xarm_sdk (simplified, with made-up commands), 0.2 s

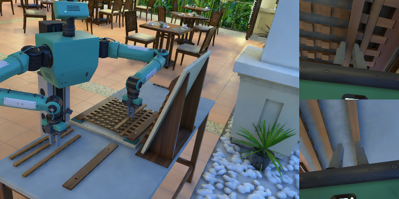R 460 -352 50, 0 0 -100, 95 30 0, 26. L 507 121 70, 0 0 -100, 96 27 0, 17. Base. Camera 1466 -944 863, -56 71 -43, 74 66 13
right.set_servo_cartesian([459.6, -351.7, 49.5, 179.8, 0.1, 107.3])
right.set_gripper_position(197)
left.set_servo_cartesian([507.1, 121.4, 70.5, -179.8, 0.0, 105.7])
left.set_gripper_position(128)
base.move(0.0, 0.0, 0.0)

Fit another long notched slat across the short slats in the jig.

right.set_servo_cartesian([475.7, -347.1, 34.9, 179.8, 0.2, 107.3])
left.set_servo_cartesian([508.5, 122.0, 57.5, -179.8, 0.1, 105.7])
left.set_gripper_position(61)
